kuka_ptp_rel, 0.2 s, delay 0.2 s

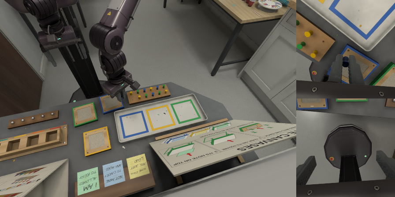R joints 133 -1 -126 126 -38 17 -150, 307 1 995, 0 0 -100, 0 -100 0, 110. L joints 98 25 -127 90 -56 7 -1, 495 141 879, 0 0 -100, 40 -92 0, 10. Torso joints 790. Base. Camera 873 77 1415, -50 26 -83, 43 90 2

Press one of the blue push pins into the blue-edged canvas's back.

R: PTP_REL {A1 -0.24, A2 -0.17, A3 -0.16, A4 -0.08, A5 0.07, A6 -0.26, A7 -0.01}
L: PTP_REL {A1 -1.97, A2 -0.17, A3 0.75, A4 -1.01, A5 0.20, A6 -1.58, A7 -7.22}
L: GRIP(0.5)
SET_torso({t1 1.7})
